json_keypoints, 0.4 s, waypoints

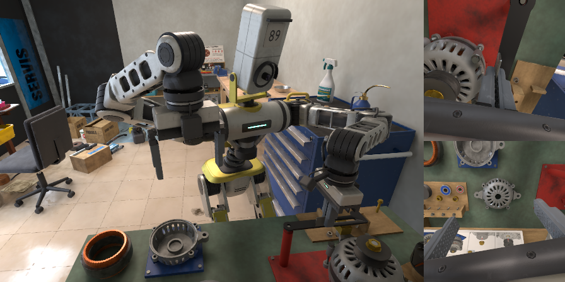R 401 -320 359, 0 0 -100, 0 100 0, 110. L 472 -2 166, 0 0 -100, -97 25 0, 2. Base. Camera 786 -406 594, -86 30 -42, 34 94 -3
{"right": {"points": [400.8, -319.7, 478.5, 400.7, -384.5, 358.5, 400.8, -254.5, 358.6]}, "left": {"points": [472.0, -1.7, 286.3, 461.0, 0.9, 166.3, 482.8, -4.6, 166.3]}, "base": [0.0, 0.0, 0.000]}

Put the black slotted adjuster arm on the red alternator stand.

{"right": {"points": [400.6, -319.6, 478.6, 400.6, -384.5, 358.5, 400.7, -254.5, 358.7]}, "left": {"points": [472.1, -2.0, 277.3, 462.3, 0.4, 157.3, 481.7, -4.5, 157.3]}, "base": [-0.2, 0.0, 0.000]}
